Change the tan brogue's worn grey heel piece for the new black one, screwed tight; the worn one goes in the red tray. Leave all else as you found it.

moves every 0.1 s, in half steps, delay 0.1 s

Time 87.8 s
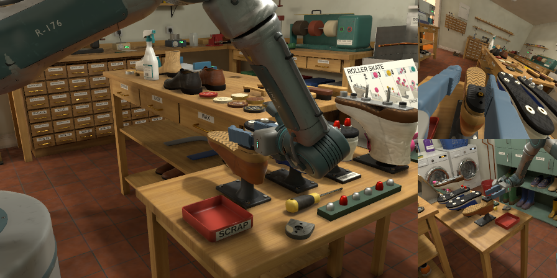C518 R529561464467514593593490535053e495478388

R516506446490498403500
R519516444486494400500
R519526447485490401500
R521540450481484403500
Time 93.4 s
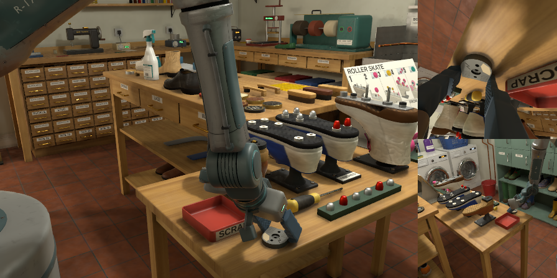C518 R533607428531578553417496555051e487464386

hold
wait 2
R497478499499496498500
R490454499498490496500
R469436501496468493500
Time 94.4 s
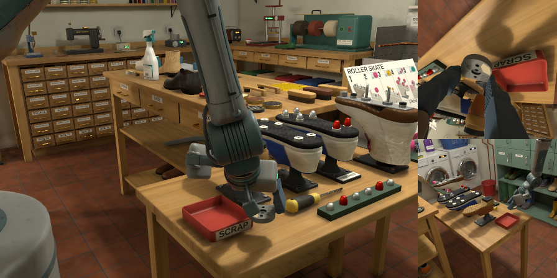C518 R521593430513579560402502517051e480454382

R392500541497416504500
R405510534498426508500
R421514527498438508500
R441514516498452508500
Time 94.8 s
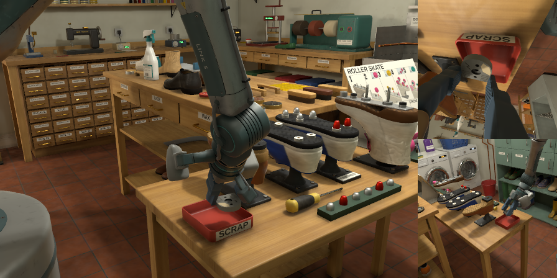C518 R501594438478579557407499464051e479454387

R458512511498466505500
R478506505499482503500
hold
hold
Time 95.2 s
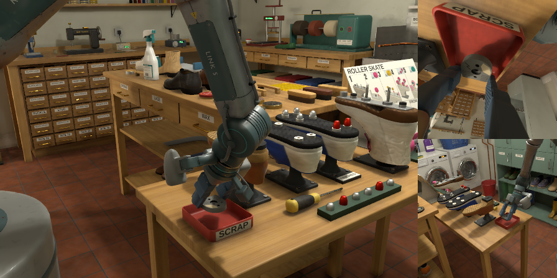C518 R494596440464579550416496446051e481458392

R497498499500500500500
hold
R498510501
R498534501
R497548499
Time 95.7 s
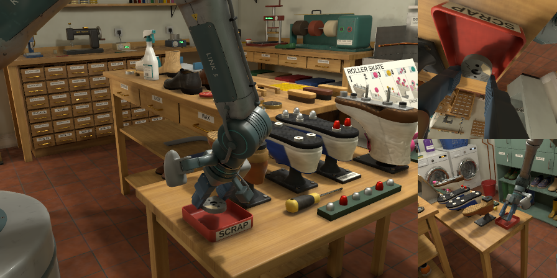C518 R494598440464579550416496445051e481459392

R497544499
R499526498
R497510499
hold
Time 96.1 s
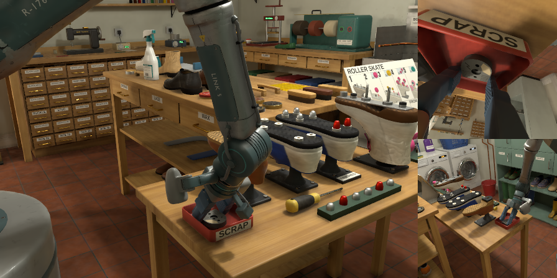C518 R494606440463578550416496445051e486466394

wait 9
R497498499500500500510
R497498499500500500507
hold
hold
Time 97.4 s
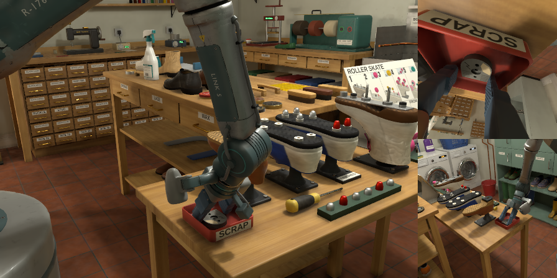C518 R494606440464579550416496445058e486466394

hold
hold
R497470499
R500446500498502501500
R510432501494522506500
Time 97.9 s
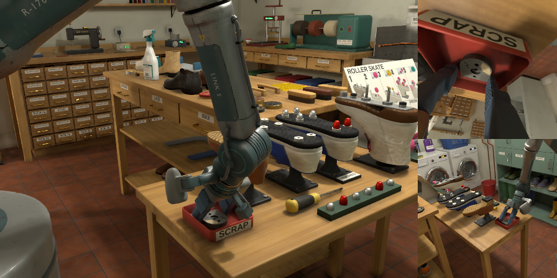C518 R494604440463579550416496446058e485464394

R522442502487546514500
R537454500480572522500
R550464500477588529500
R558474502477596533500
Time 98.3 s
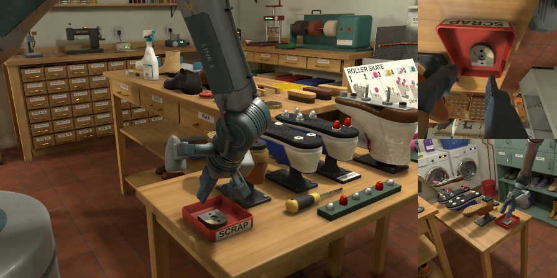C518 R499593440472580552405484472058e478455390

R561482503478600535500
R565488503481600536500
R567490502483600536500
R570494503486600537500
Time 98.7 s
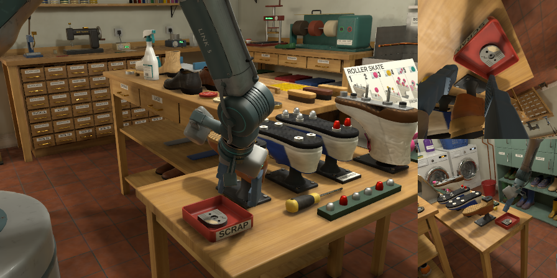C518 R511589441489584552417463541058e475451389

R570496503486600537500
R570500503489600538500
R569500501492600536500
R566502500495598532500
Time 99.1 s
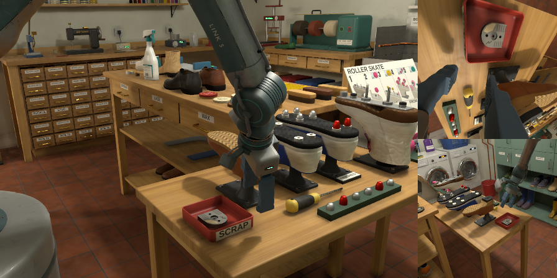C518 R526589441501588547475455586058e476452390

R564502501496596530500
R561504503497594529500
R558504502501594527500
R557504503503592526500
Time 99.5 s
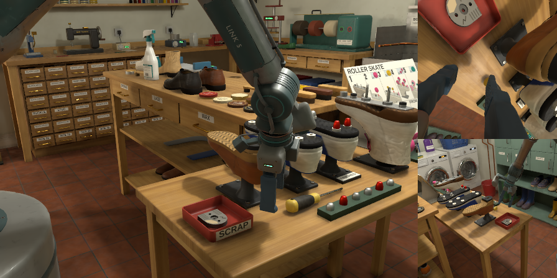C518 R540590442510591540544460581058e478456392

R552504503504592525500
R549504507506592524500
R543506508507592521500
R538506511509590520500
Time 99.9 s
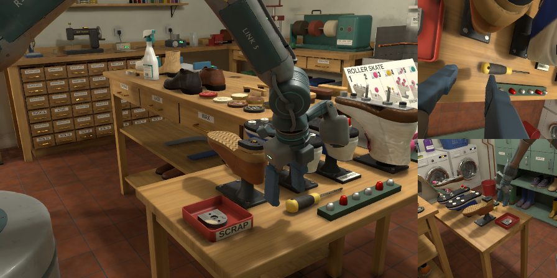C518 R551592443517593533589471536058e481460395

R532506512512590521500
R527508515513590520500
R519510517513590520500
R511512519513586520500
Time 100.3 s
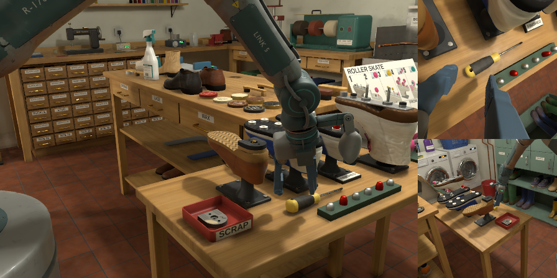C518 R559594445522594527595486474058e483465398

R506510519512580518500
R500510516509566516500
R498506513507548512500
R497504506504526507500
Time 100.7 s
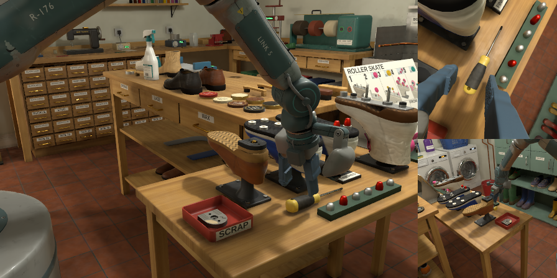C518 R561597449523595522568500427058e484469403

hold
R497498499500502500500
R497496499
hold
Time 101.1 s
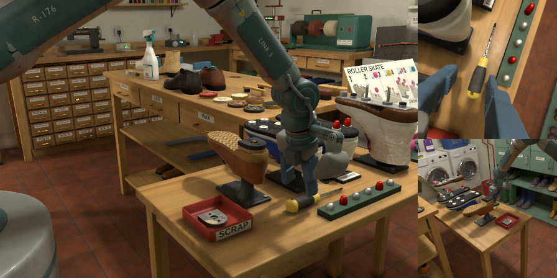C518 R560598450523595521559503419058e484470404

hold
R497514499502502499486
R495532498502504499500
R495544498500504500500
R496536502
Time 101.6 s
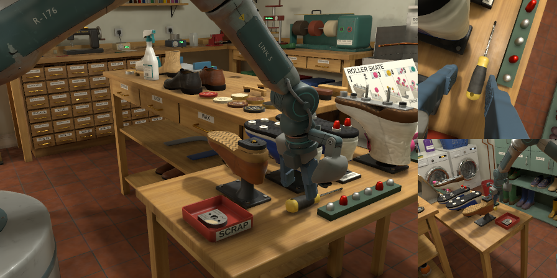C518 R560601450523595521558504418055e485472404

R496530502
R496522500
R496514500
R497502499
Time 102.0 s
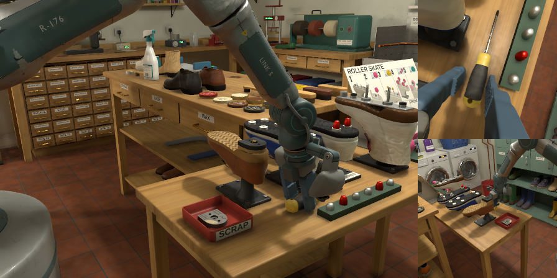C518 R560608450523595520557504418044e487476406

hold
hold
R497502499500500500460
R497502499500500500460
R497502499500500500460
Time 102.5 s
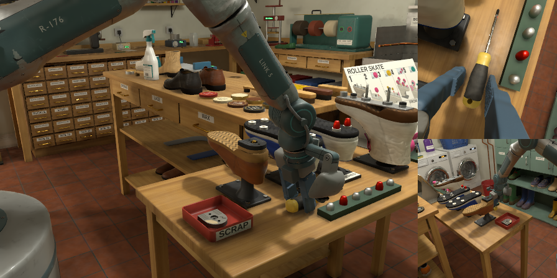C518 R560608450523595520557504418042e487476406

R497502499500500500490
R497502499500500500490
R497502499500500500490
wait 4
R497476499
R497450495497496499500
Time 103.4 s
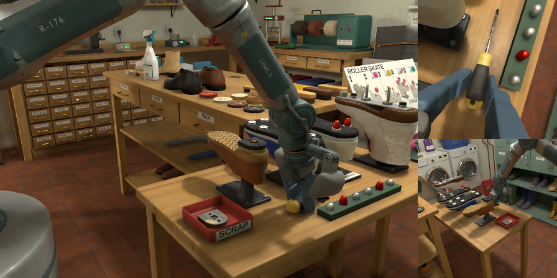C518 R560608450523595520557503418032e487476406

R496422477487476500500
R494416451474456503500
R496412427460442506500
R498410412451434506500
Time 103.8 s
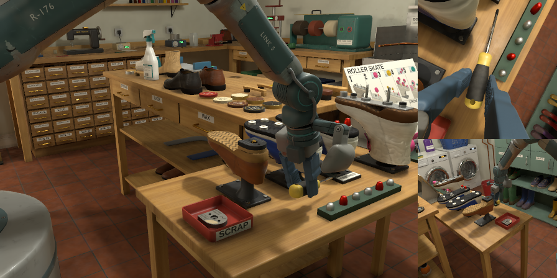C518 R559594444519597513573495432032e484469403

R496404413447426508500
R492396427448420510500
R488392452451414511500
R484394475458410511500
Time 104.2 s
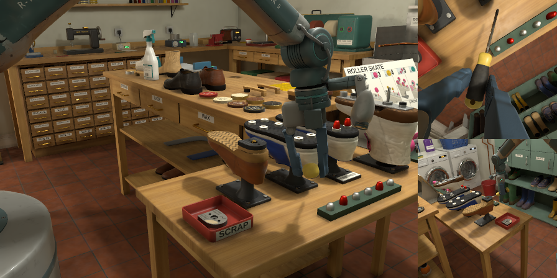C518 R559575429513598487597485482032e479461399

R484408491466416514500
R486424499475424513500
R489446501481440511500
R490464503487456509500
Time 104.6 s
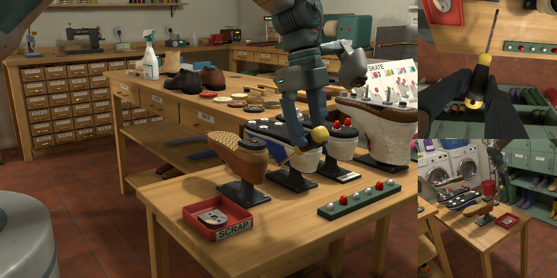C518 R557558427516595475591496540032e473454400

R492480502493476504500
R496490500498492501500
hold
hold
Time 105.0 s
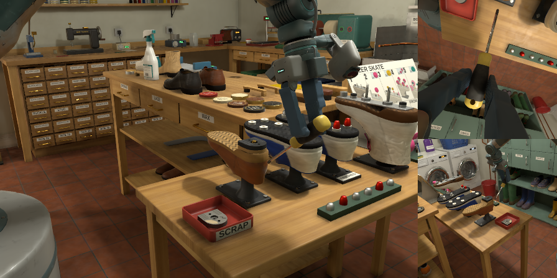C518 R556555427517595473584500554032e470452400

hold
R488492525504500503500
R476484547510500506500
R460466561515500510500
R452452558517500511500
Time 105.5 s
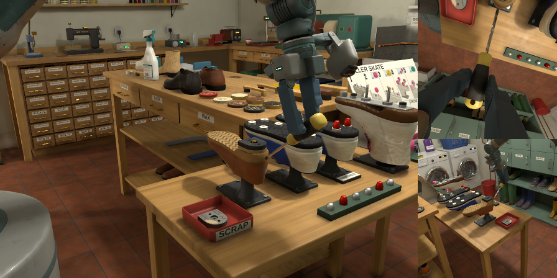C518 R554554432515596475584500553032e470452402

R448448558520500512500
R445456562523500513500
R443466567524500514500
R449474569522502515500
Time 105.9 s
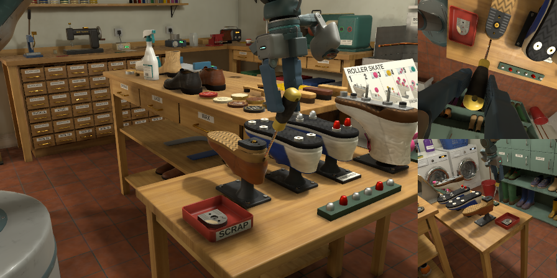C518 R544545444509599486584500554032e465448402

R457482560518500513500
R469490547516500509500
R480494527
R491494509
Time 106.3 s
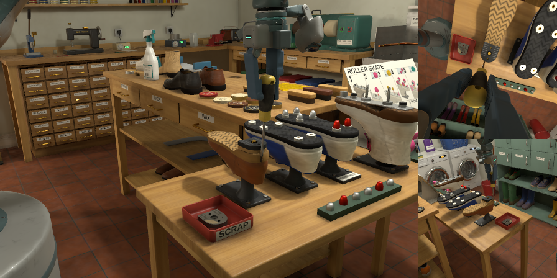C518 R536542456501600497584501554031e462447403

R502488495
R507474487504494500500
R501442490503454501500
R491418500500412500500
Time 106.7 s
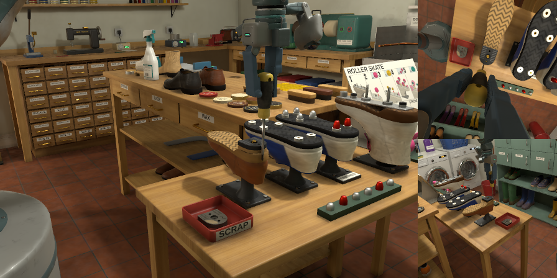C518 R536540456500600500584500555031e462446402

R484436509499386498500
R481474508499382498500
R481496506497382499500
R480498504498382501500
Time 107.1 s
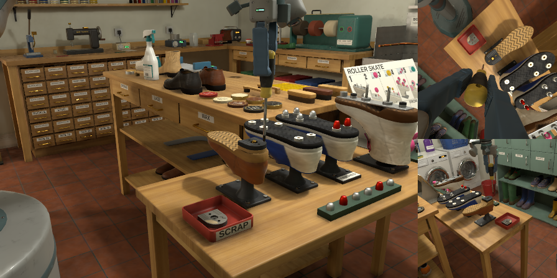C518 R534529457500600500528500596031e459444401

R475496504500382500500
R477498504500382500500
R477496504500382500500
R479498503500382500500
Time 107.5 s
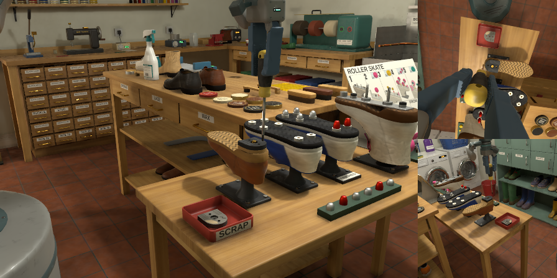C518 R530529458500600500448500586031e457442401

R481496499500382500500
R483496498500382500500
R485496497499382498500
R487498498499382498500
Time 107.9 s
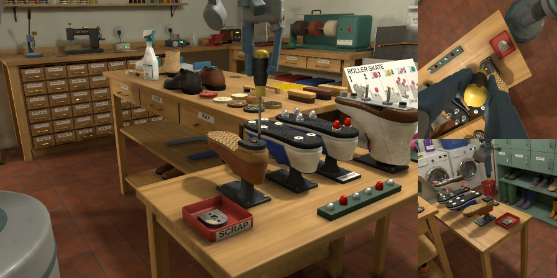C518 R527529458500600500402500520031e455440400

R490496499499382498500
R495496498498382501500
R500496500497382499500
R502498499499382498500
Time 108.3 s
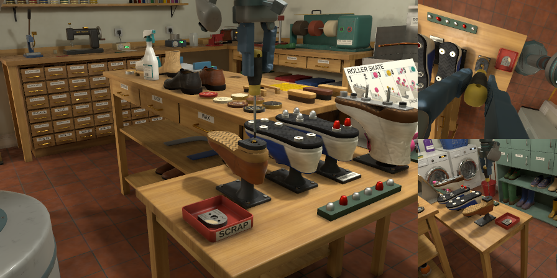C518 R526529458500600500419500441031e453440400

R503498501499382498500
R505496502500382500500
R507496505500382500500
R509496504500390500500
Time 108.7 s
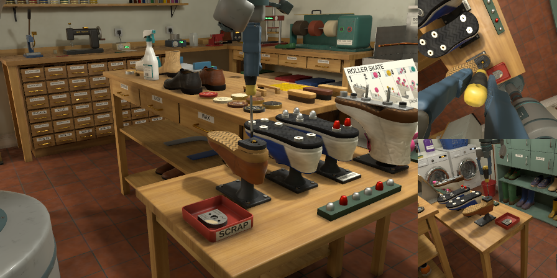C518 R527529458500600500489500401031e454440401

R505498502501428497500
R500498500501470497500
hold
hold
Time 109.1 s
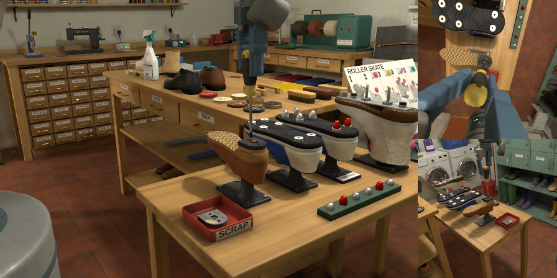C518 R529529459500600500541500409031e455441401

hold
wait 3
R504500500500498500500
R510502501
R508502502
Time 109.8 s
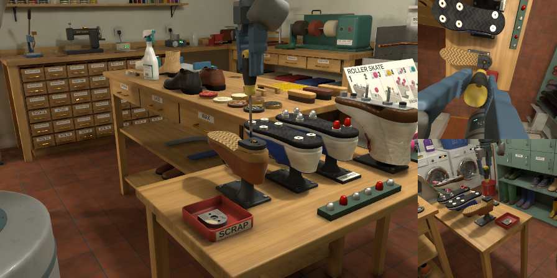C518 R529529459500600500542500409031e456441401

R503500501
R497500499
R497504499
R497508499
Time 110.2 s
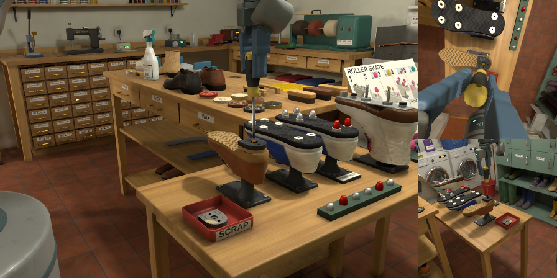C518 R530530460500600500542500409031e457442402

R497512499
R497508499
R495506498500508500500
R488506500501550502500
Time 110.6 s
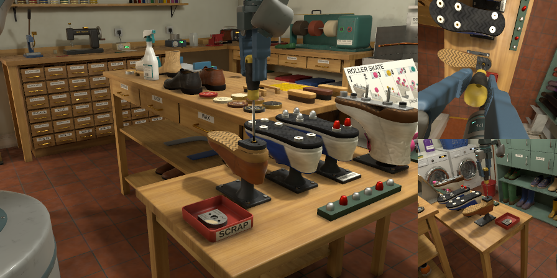C518 R530532460501600500542500409031e457443402

R481506499501596502500
R478506501501620502500
R478506505501626502500
R480506509502626504500
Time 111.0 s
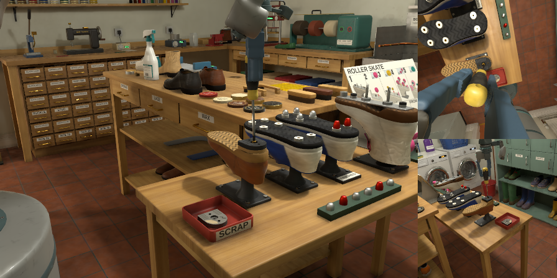C518 R528532459501600500489500401031e456441402

R482506512502628504500
R485506515504628503500
R489506517504628503500
R493506517504626503500
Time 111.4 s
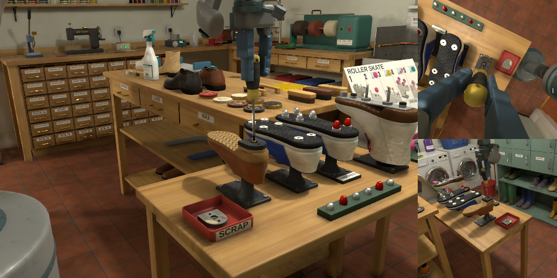C518 R525532461501600499416500446031e454441403

R496506518503626501500
R501506518503626501500
R504506516504626500500
R509506513504628500500
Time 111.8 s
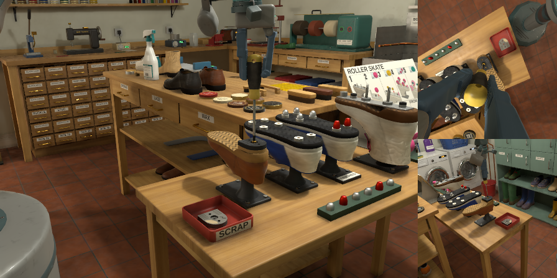C518 R525532465500600498405501530031e455443405

R511506512504628500500
R514506508504628500500
R515504503504626500500
R515504499504626498500
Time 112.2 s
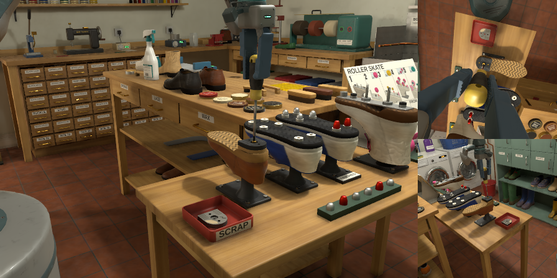C518 R527533467499600499464501593031e458446407

R514504497502626499500
R514504492502628499500
R512504489502628499500
R508504486502628499500
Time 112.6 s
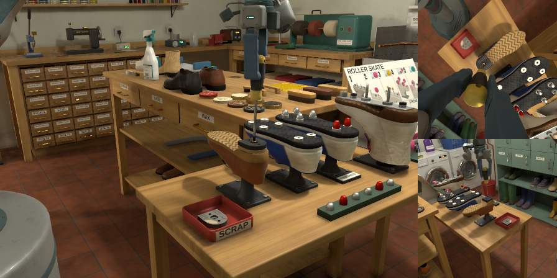C518 R531533467499600500549501587031e460447407

R505504484499626498500
R502504483500626500500
R498504483500628500500
R493504483500628500500
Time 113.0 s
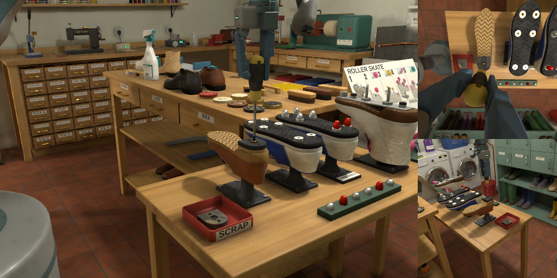C518 R533533464499600500598501518031e460447405

R490504485500618500500
R492504490500578500500
hold
R497504499500506500500
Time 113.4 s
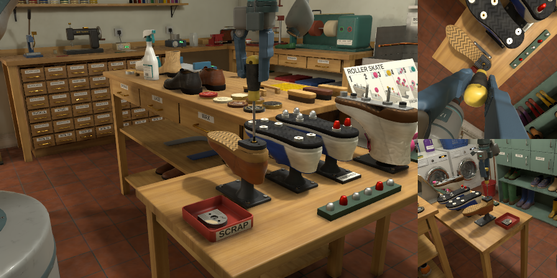C518 R532533461500600500583500445031e459445403

hold
hold
R497494499
R497488499500492500500
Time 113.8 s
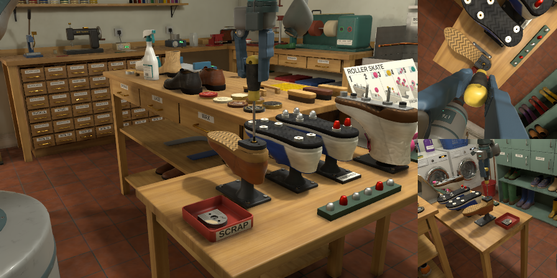C518 R532533461500600500582500442031e459445403

R500486504499452498500
R501490511499408498500
R501494515500382500500
R500498516500378500500
